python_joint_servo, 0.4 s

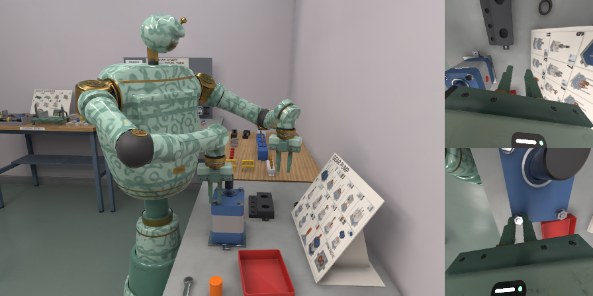R joints 76 17 -96 110 -141 104 111, 336 -21 164, 1 -1 -100, 75 66 0, 16. L joints 53 43 -48 106 119 -140 -147, 439 247 222, 0 0 -100, 94 34 0, 26. Torso joints 469. Base. Camera 960 -741 621, -61 74 -28, 77 64 0
right.servo_j([1.333, 0.302, -1.669, 1.925, -2.460, 1.818, 1.933])
right.gripper.move(0.016)
left.servo_j([0.927, 0.747, -0.841, 1.852, 2.081, -2.436, -2.574])
left.gripper.move(0.026)
torso.move(0.469)
base.move(0.000, 0.000, 0.000)

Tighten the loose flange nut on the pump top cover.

right.servo_j([1.277, 0.304, -1.607, 1.918, -2.514, 1.886, 2.223])
right.gripper.move(0.000)
